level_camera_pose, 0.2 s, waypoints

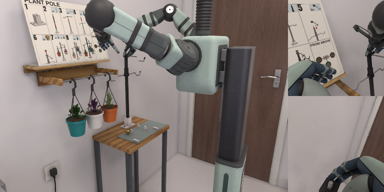R -119 100 1433, -50 79 35, 59 1 81, 26, tips 13 19 104, 20 58 105, 5 58 105, -8 36 46. L -161 45 1097, 39 72 58, 63 24 -73, 81, tips 13 10 103, 18 -89 104, 3 -89 105, -11 -90 102. Base. Camera 1333, 0 26 97, 100 1 0
R470525608450579535559501581026t500500500i500500500m500500500r500500500 L460511524539572558563524427081t500500500i500500500m500500500r500500500 B500500500

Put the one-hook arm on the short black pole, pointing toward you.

R473521606450579535559501581041t500491500i500510500m500509500r500499504
